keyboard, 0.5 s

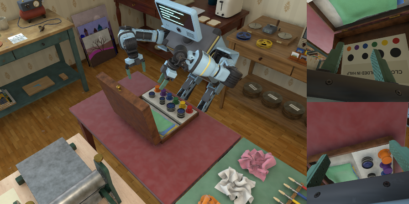R -149 973 1359, 11 98 -14, 76 1 65, 110. L 5 846 1074, -49 87 -5, 11 0 -99, 50. Base. Camera 1126, -3 67 74, 100 4 0

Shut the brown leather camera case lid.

R> a31 f9 w43 k4 e1 l4 L> a58 r51 s25 k4 q14 j11
